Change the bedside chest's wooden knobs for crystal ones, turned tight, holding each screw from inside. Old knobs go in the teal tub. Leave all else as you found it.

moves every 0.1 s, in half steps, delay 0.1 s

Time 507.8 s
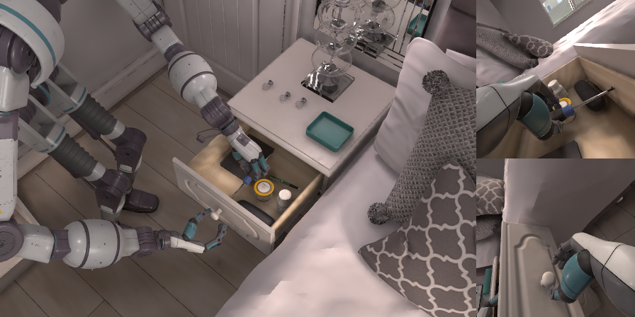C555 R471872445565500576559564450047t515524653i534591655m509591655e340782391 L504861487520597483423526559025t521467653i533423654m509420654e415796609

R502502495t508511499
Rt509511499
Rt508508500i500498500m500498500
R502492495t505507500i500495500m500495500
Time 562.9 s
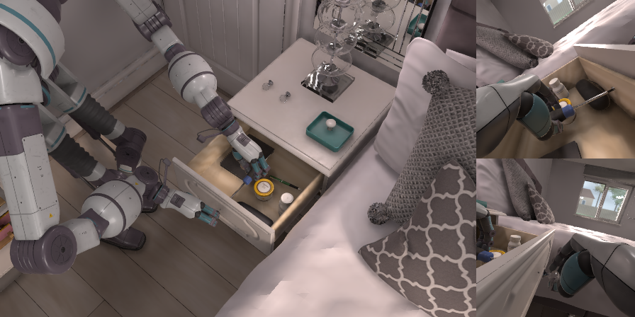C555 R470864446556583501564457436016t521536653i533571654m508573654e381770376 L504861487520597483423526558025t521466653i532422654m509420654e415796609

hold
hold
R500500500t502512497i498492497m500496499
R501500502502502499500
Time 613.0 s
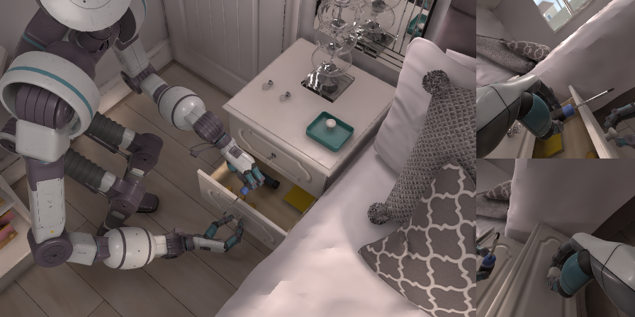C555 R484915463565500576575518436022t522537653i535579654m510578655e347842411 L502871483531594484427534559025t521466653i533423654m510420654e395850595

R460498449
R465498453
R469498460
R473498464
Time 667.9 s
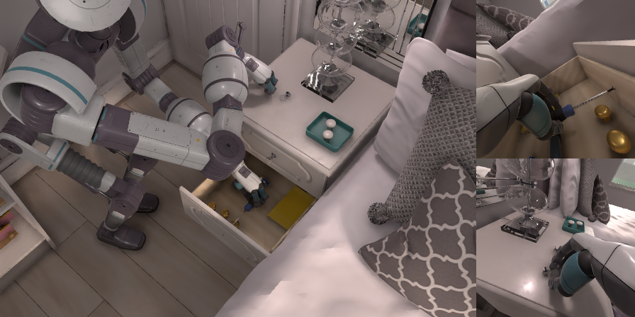C555 R517831562520595523576500435016t522539653i534576654m509575654e481787454 L505910487520597483423526558025t521466653i533423654m509420654e396851594

hold
R501468497
R499436489e511474491
R492430461502498499500e513464461
R486446430503498498500e516446425
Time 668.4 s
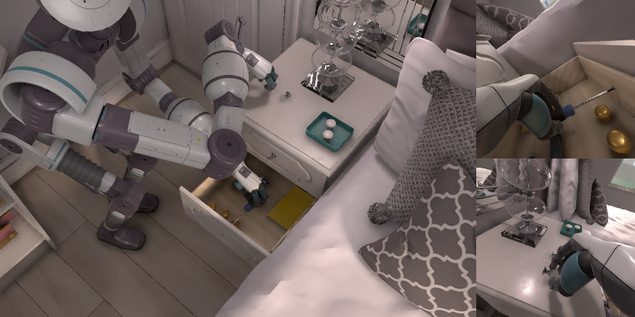C555 R516821558521595523576500435016t522539653i534576655m509575654e483782450 L505910487520596483423526558025t521466653i533423654m509420654e396851594

R482470405505500497500t501515496m500494498e505456399
R480486394505500497500t501517495i498491497m499493497e488480388
R477496392503500498500e475496386 L498500497
R478496394503500498500e468496385
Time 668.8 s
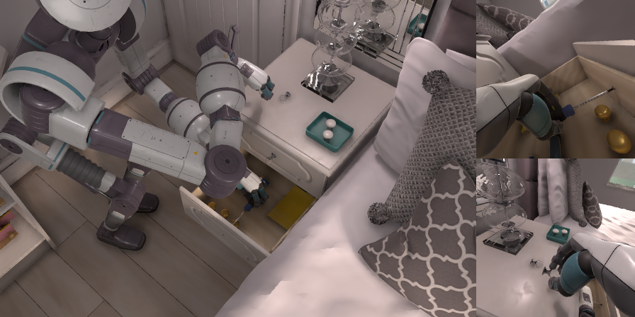C555 R512817537523593527576500435016t522540653i534575654m508575654e481777427 L505910487520597483423526558025t521466653i533423654m509420654e396851594

R478498394503500498500t501516495e461496384
R479500393503500498500e453494387
R478506394503500498500e446494386
R475514397503500496500e439494390
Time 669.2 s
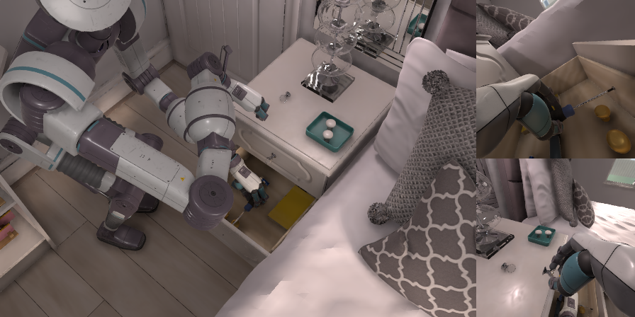C555 R506817512526592530576500435016t522539653i534575654m508575654e471776403 L505910487520597483423526558025t521466653i533423654m509420654e396851594

R472526401e434498397
R471538406498500497500e430502406
R470552414498500497500e428508416
R469560419496500497500 L499498498
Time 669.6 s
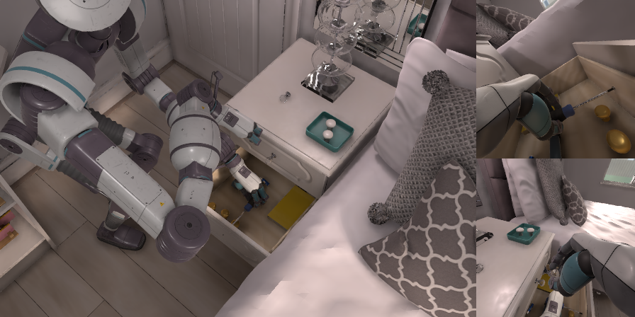C555 R501824495528591530576498435016t522539653i534575654m508575654e456776382 L505910487520596483423526558025t521466653i533423654m509420654e396851594

R471564422496500497500
R473564423495500496500
R472564422497500495500
R471564420497500495500
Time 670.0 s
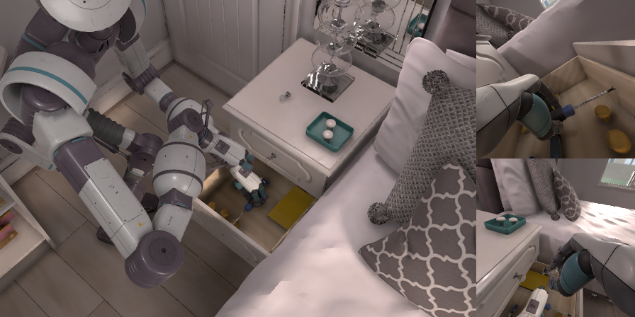C555 R495838478531591527576494436016t522539653i534575654m508575654e439780368 L505910487520597483423526558025t521466653i533422654m509420654e396851594

R465564421495500496500e413498443
R460564419495502496500e416494448
R458564420497502495500e413492450
R457566419498500497500e410490454 L498500497
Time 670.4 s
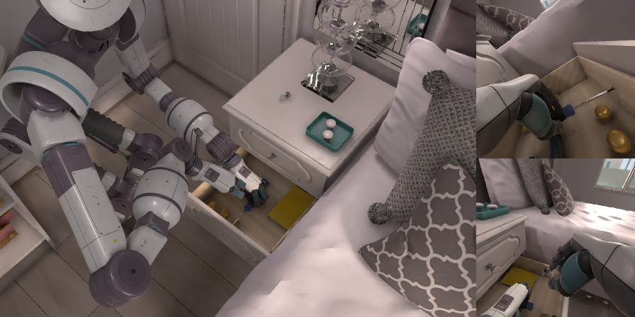C555 R486854459534591524576489436016t522539653i534575654m508575654e420779357 L505910487520597483423526559025t521466653i533422654m509420654e396851594

R460564419498500497500e414486461
R461566421497500495500e420488467
R464568426494500494500e432494476
R463576434494500494500e444504485
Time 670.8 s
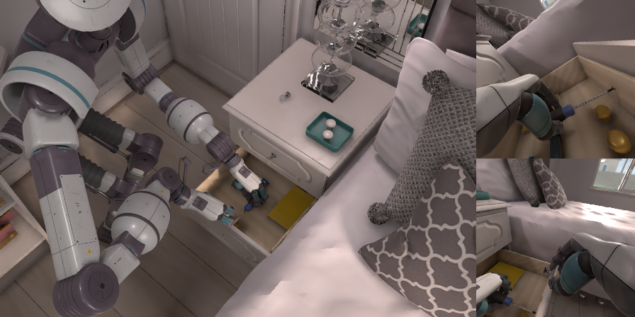C555 R478866444537590522576485437016t522539653i534575654m508575654e403777350 L505910487520597483423526558025t521466653i533422654m509420654e396851594

R466584450492500493500e465520499
R466594468488498491500e484540513
R471600493486496487500e507562528
R472604511484496488500e519578542
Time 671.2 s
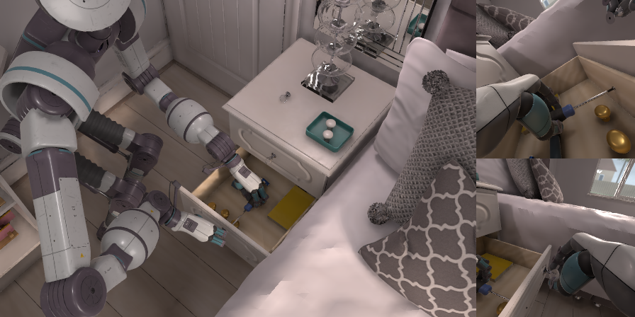C555 R472886437542589516576475440016t521539653i534575654m508575654e399784352 L505910487520597483423526558025t521466653i533422654m509420654e396851594

R475602525483498486500e526588554
R477598529483498486500e524588560
R488586532485496490500e523578558
R500568532489498492500e522564552
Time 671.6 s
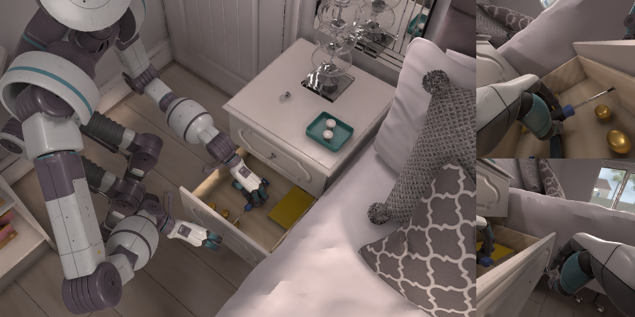C555 R468906442550586507574461445016t521539653i534575654m508575654e404802364 L505910487520597483423526558025t521466653i533422654m509420654e396851594

R509544529e521544541
R513526523497500499500e517526527
R510512513m501494498
hold
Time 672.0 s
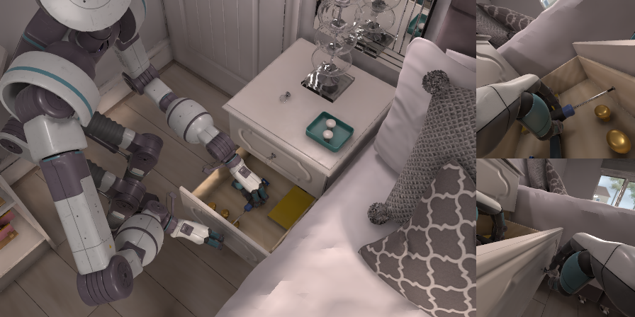C555 R470913447552585505574458447016t522539653i534575654m509575654e408809371 L505910487520597483423526558025t521466653i533422654m509420654e396851594

hold
hold
hold
R500498500
R498496501502502499500
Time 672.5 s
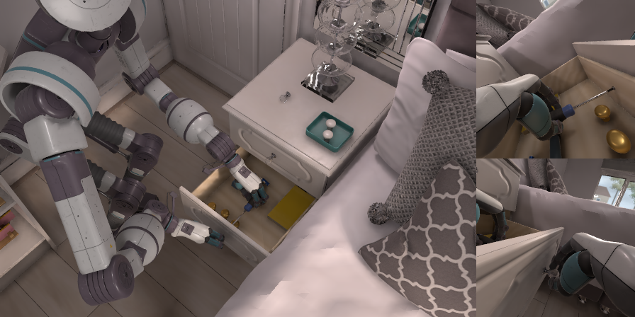C555 R470913447552586504574458447016t522539653i534575654m509576654e408809371 L505910487520597483423526558025t521466653i533422654m509420654e396851594

R499496503501504497500
R499496503501504497500
R502496503 Lt505461485i498517494
R500500500500500500500
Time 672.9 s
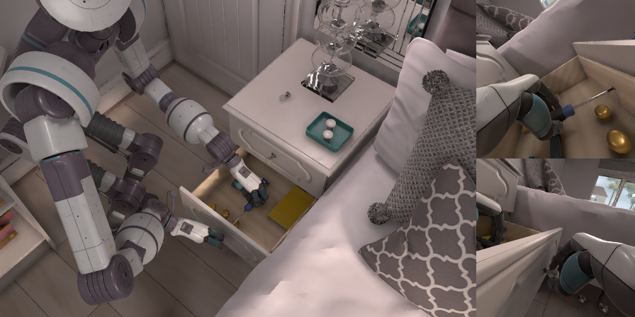C555 R470912447553585504572458445016t522539653i534575654m509575654e407810371 L505910487520597483423526558025t521466653i533423654m509420654e396851594

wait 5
R498500501
R499500503500500500500
R497500504
R496500505 L499498498
R500500500
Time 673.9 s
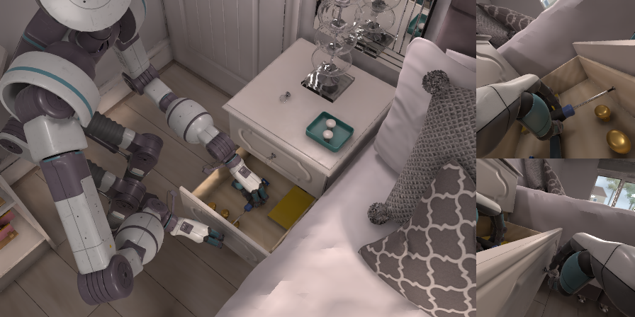C555 R469912447553585503572458445016t522540652i534576655m509576654e407810371 L505910487520597483423526558025t521466653i533423654m509420654e396851594

hold
hold
hold
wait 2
R503498498511500512500
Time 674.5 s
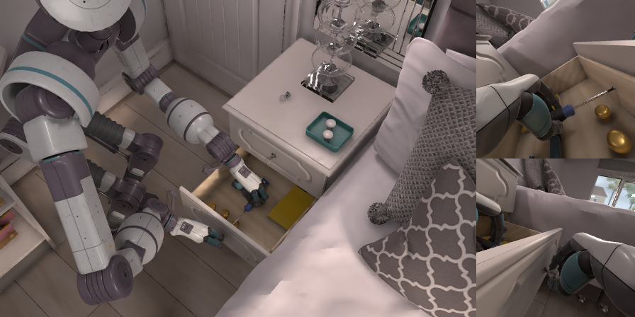C555 R469912447553585504572458445016t522540652i534576654m509576654e407810371 L505910487520597483423526558025t521466653i533423654m509420654e396851594

R505496497521500525500
R506496494524500530500e503452464 L498500497
R506496494525500529500e506450465 L498500497
R506498494526500531500e504450466
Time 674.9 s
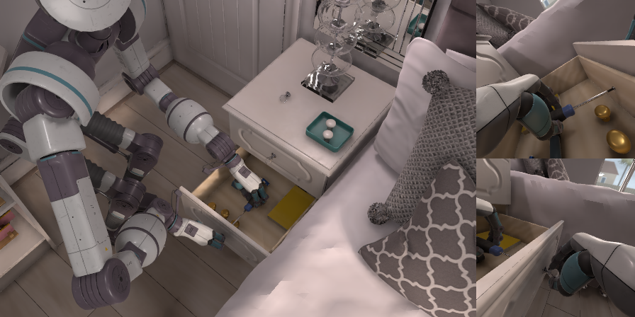C555 R470912447533592520578485439016t522540652i534576655m509576654e407801364 L505910487520597483423526558025t521466653i533423654m509420654e396851594

R507498496526498531500e503450469
R506498494526498531500e505450472
R507498496526500531500e508454477
R507500496525500529500e512456480
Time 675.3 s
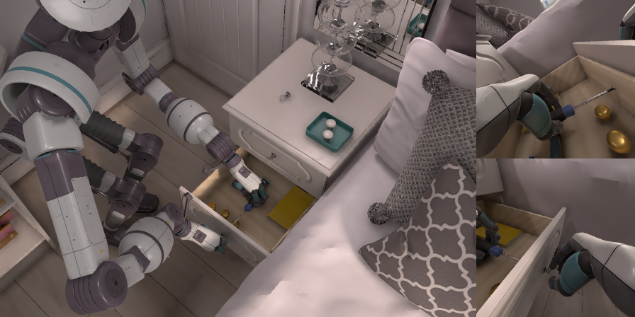C555 R471912446515592536578511439015t522540652i534576655m509576654e408791358 L505910487520597483423526558025t521466653i533423654m509420654e396851594

R507500496525498529500
R505500497526498531500
R505500497524500530500
R501498497514500517500t500514496i498489496m499492497
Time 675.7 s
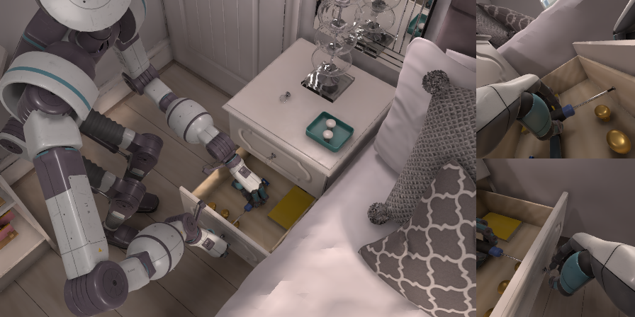C555 R471912446496585552572539443015t522541652i534576655m509576654e411783355 L505910487520597483423526558025t521466653i533423654m509420654e396851594

R496498497506498506500 L498498497
R496498497
hold
hold
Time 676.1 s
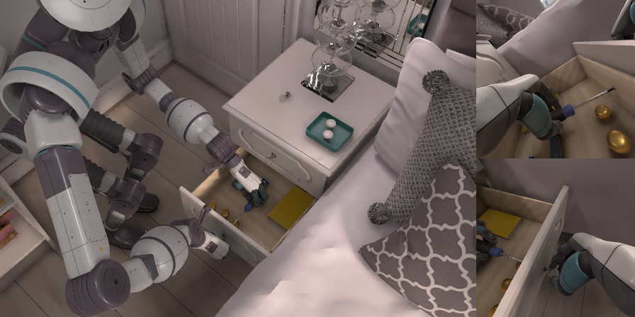C555 R471912446493583555572542445015t522542652i534577655m509577655e412781355 L505910487520597483423526558025t521466653i533423654m509420654e396851594

R494500497
hold
hold
R495500496
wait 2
R500500500500500500500
hold
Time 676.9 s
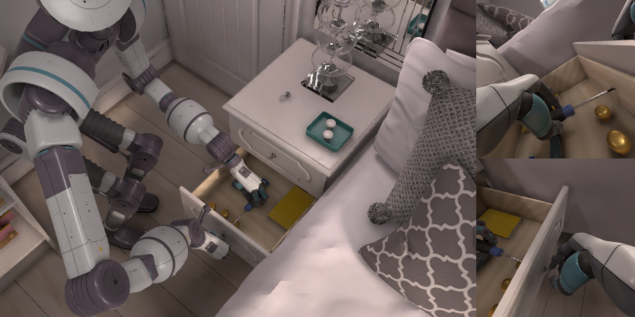C555 R471912446493583555572542445014t522542652i534577655m509576654e412781355 L505910487520597483423526558025t521466653i533423654m509420654e396851594

hold
hold
R500500500500500500500
hold
hold
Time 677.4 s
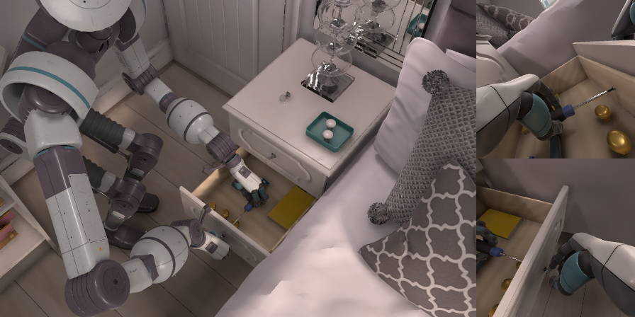C555 R471912446493583556572543445014t521542652i534576654m509576654e412781355 L505910487520597483423526558025t521466653i533423654m509420654e396851594

hold
R496500497498502501500t501508498i498491498m500494498
R494500497t500502499i499498499m500498499
R494500497497500499500t500499500i500500499m500501500
R494500497498498497500i500500499
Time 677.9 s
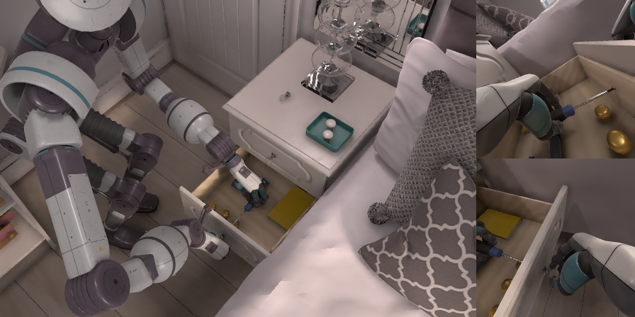C555 R471911446493583555572542444017t521541652i535579655m509578655e412781355 L505910487520597483423526558025t521466653i533423654m509420654e396851594

R494502497502500487500t500499500i499500500
R494504497508502477500t500498500i499500500m500500499
R493506495510502469500t500496500i500502500m500503500
R494506497512502464500t500492501i500506500m500508500
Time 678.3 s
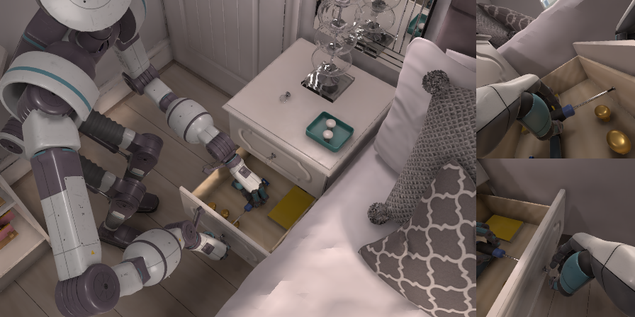C555 R470912445507580560578533446022t521538652i534581655m509580654e401786354 L505910487520597483423526558025t521466653i533423654m509420654e396851594

R494508497514502463500t500489501i499510500m500513500e415544504
R493506495512504464500t500488501i499510500
R494506494510504472500i500505500m500505500 L499500498
R495504498507502480500
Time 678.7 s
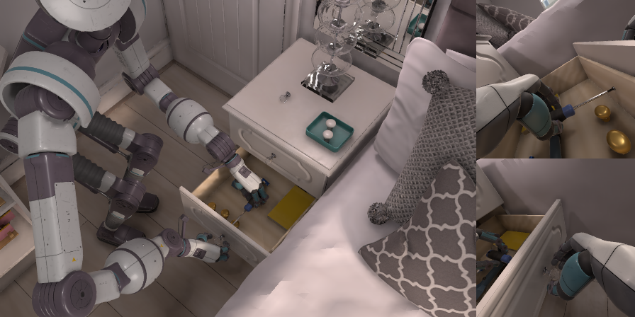C555 R470912445523573565583521448045t521527653i534591655m509591654e386794355 L505910487520597483423526558025t521466653i533423654m509420654e396851594

R499502503506502483500e457528513
R500502504506502483500e439538518
R497504499506502485500e421544523 L498498497
R499502503506502485500e416548530
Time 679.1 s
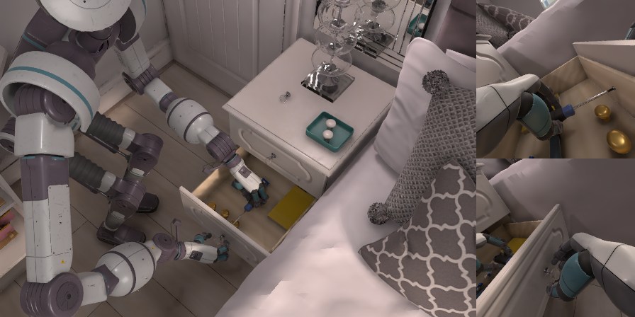C555 R470913446531567568584514448046t521525653i534591655m509591654e374801358 L505910487520597483423526558025t521466653i533423654m509420654e396851594

R503500505506502485500e414550539
R500502500505502488500e410548543
R500500500505502488500e407552554
R506496510506500485500e401562573
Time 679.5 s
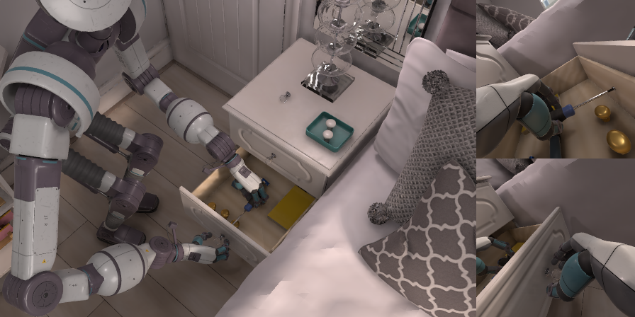C555 R471912447537561571585508448046t521525653i534591655m509591654e356811367 L505910487520597483423526558025t521466653i533423654m509420654e396851594

R505498509504500486500e394568593
R494506490501504490500e387564606
R506500499503502489500e400572629
R517494509505500488500e413580653
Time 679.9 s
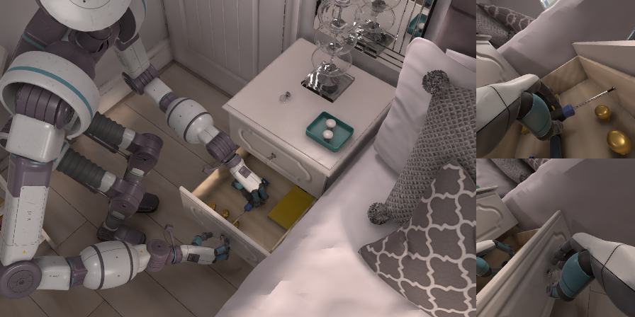C555 R471912447541556572586503449046t521525653i534591655m509591654e335824388 L505910487520596483423526558025t521466653i533423654m509420654e396851594

R509498504503502489500e423576671
R484506488502504492500e427560678
R478512485502504495500i501503500e451542646
R485510490502504495500i500501500e476526598 L499500498
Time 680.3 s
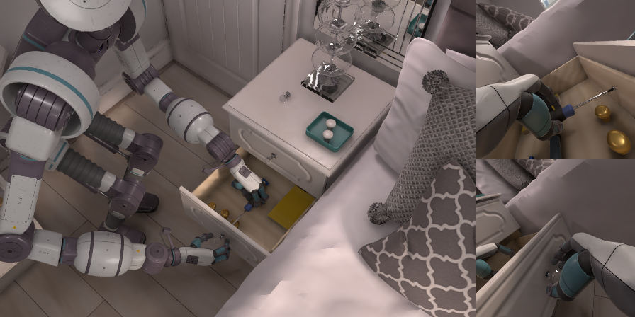C555 R469913446544553572585500448046t521525653i534591655m509591654e321836421 L505910487520596483423526558025t521466653i533423654m509420654e396851594

R501502497502502492500e496520566
R502500499503502489500e502516556
R500502500506502483500 L498498497
R498506501511502474500e521532603
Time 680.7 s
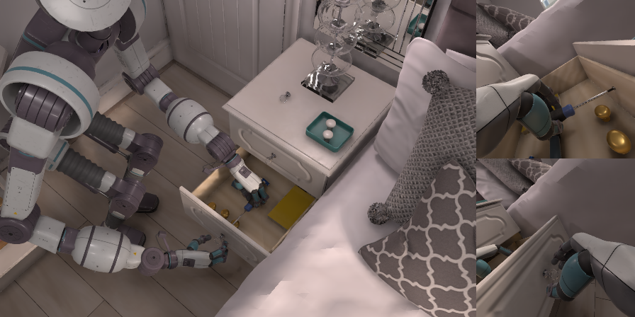C555 R469914445551545573584492446046t521525653i534592655m509591654e321841436 L505910487520597483423526558025t521466653i533423654m509420654e396851594

R498508501513502465500e535532595
R498508501512502464500e543528570
R500508500512502464500e550524545
R500508500515502464500e554522523
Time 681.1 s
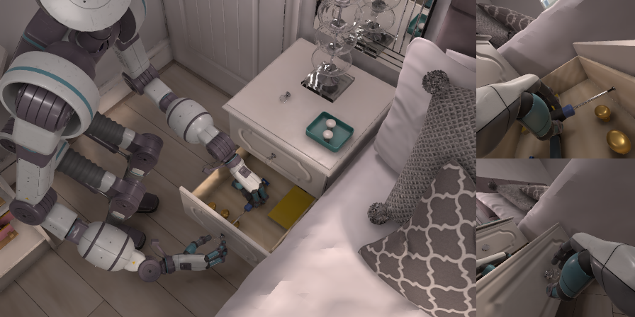C555 R469914446560527575580477444046t521525653i534591655m509591654e330847452 L505910487520597483423526558025t521466653i533423654m509420654e396851594

R500508500515502464500e558522506
R500510500513500465500e563520495
R512502493510500472500e558516477
R531490483508500482500e547510460
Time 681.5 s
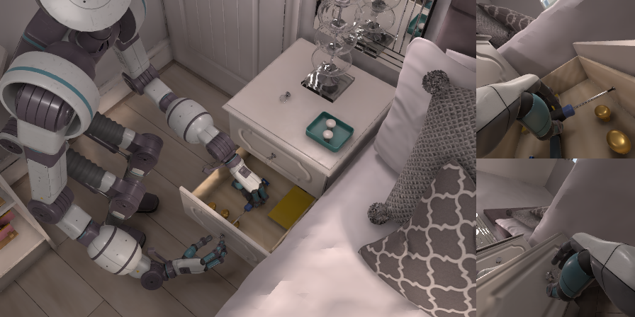C555 R470915445565505576572464440046t521525653i534591655m509591654e342851452 L505910487520597483423526558025t521466653i533423654m509420654e396851594

R531482481e525502459
R516480491e500496470
R510478497e488494479
R510478494t501510499e490498478 Lt506461485
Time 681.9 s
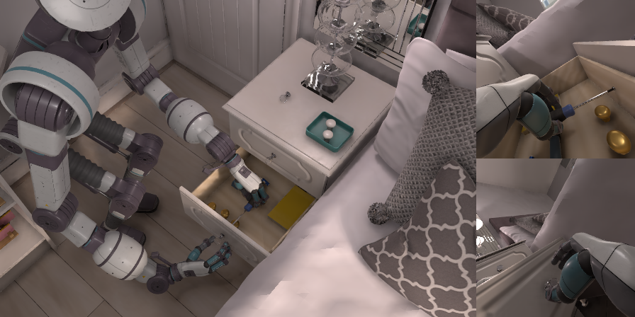C555 R473911443565501576571462440055t520516654i534591655m509591654e343850445 L505910487520597483423526558025t521466653i533423654m509420654e396851594

R517482490t501512499e499498478
R522488486t500515499e508500477
R524496485t498518498e517502477
R524506485499502498500t494519498e524502477
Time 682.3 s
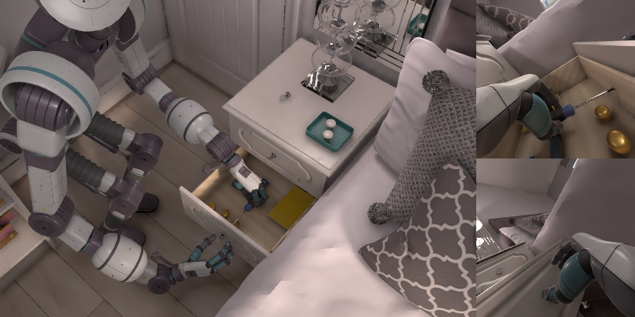C555 R476908441565500576571463440049t529522654i534591655m509591654e343850440 L505910487520597483423526558025t521466653i533423654m509420654e396851594

R518516488t490513498e526504485
R510520494t490504499
R504522500t494498500
R497520504t497496500
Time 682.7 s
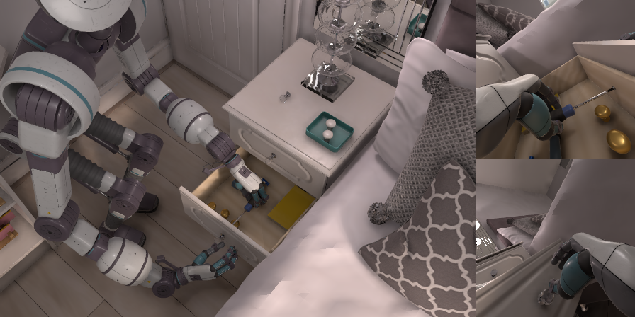C555 R479912439565500576570462440036t518535651i534591655m509591654e348851438 L505910487520597483423526558025t521466653i533423654m509420654e396851594

R494518506t500493501
R490514510t502491501
R485508515t503490502
R482502517t504489502
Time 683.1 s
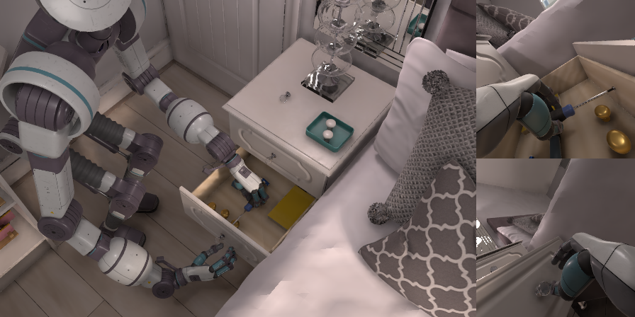C555 R476915440565501576570462440040t515531652i534591655m509591654e349851439 L505910487520597483423526558025t521466653i533423654m509420654e396851594

R484494516t506489502
R485486515t510490502
R491478512t512494501
R497476506t511500501
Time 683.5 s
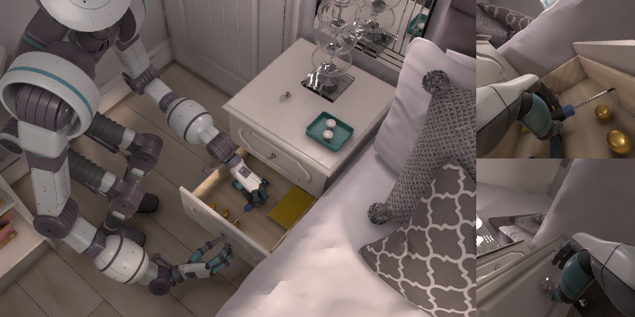C555 R474913443565501576570462440056t521515654i534591655m509591654e344850440 L505910487520597483423526558025t521466653i533423654m509420654e396851594

R501480502t508505500
Rt504508500
Rt501509500
Rt499509499
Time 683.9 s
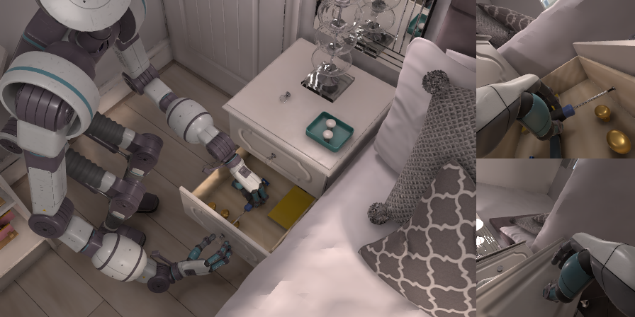C555 R474911443565501576570462440053t527518654i534591655m509591654e342850440 L505910487520597483423526558025t521466653i533423654m509420654e396851594

Rt497510499
Rt496510499
Rt495510499
R506496494t494511499
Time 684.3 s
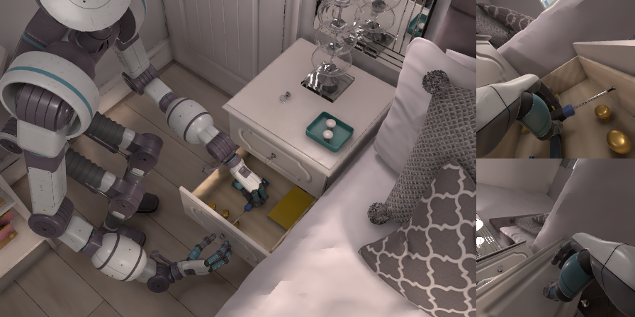C555 R473911444565501576570462440051t527520654i534591655m509591654e342850441 L505910487520597483423526558025t521466653i533423654m509420654e396851594

R510488490t494511498
R515486485t493513498
R518492483t492514498
R520500482t490514498
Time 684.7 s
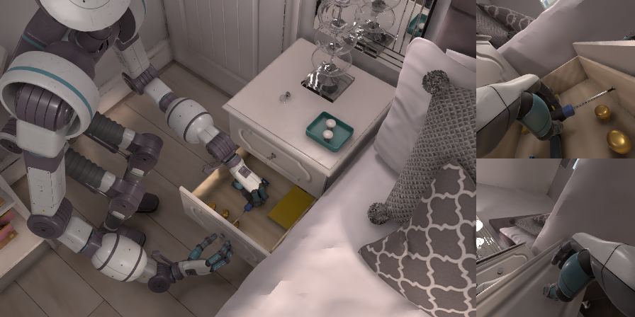C555 R476908442565500576571463440046t528526653i534591655m509591654e342849439 L505910487520596483423526558025t521466653i533423654m509420654e396851594

R518510483t489509498
R513518486t489502499
R510520492t493496500
R505520497t497493500
